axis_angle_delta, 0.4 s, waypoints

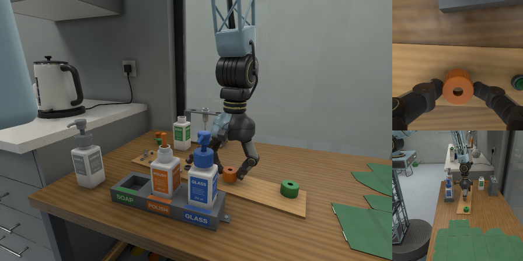R 640 -114 47, 1 0 -100, 17 99 0, 36, tips 0 -31 176, 30 124 158, 0 29 178, -30 120 161. Base. Camera 130 -193 339, 89 33 -32, 35 -94 0

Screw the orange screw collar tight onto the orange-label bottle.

position: -1.0 0.9 9.6; rotation: 0.00 -0.01 1.00 19.3; gripper: 2.0; thumb: 0.0 1.3 -0.4; index: 0.0 -1.3 1.1; middle: 0.0 -1.9 -0.6; ring: 0.0 -1.1 0.8
base: 0.0 0.0 0.0
